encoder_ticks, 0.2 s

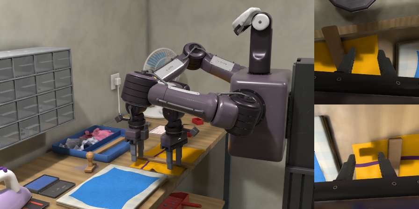R joints 115 -1 -121 81 -63 29 -5, 503 34 858, 0 0 -100, -6 -100 0, 44. L joints 107 24 -103 124 -77 10 173, 342 47 853, -1 0 -100, 28 96 -1, 44. Torso joints 620. Base. Camera -99 1254 1405, 38 -89 -24, -92 -39 -1
3355,2035,673,2966,1335,2379,1996,44,3264,2318,881,3455,1177,2160,4020,44,620,0,0,2048

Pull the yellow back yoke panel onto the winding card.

3355,2035,673,2966,1335,2379,1996,44,3264,2315,881,3452,1176,2161,4020,44,620,0,0,2048
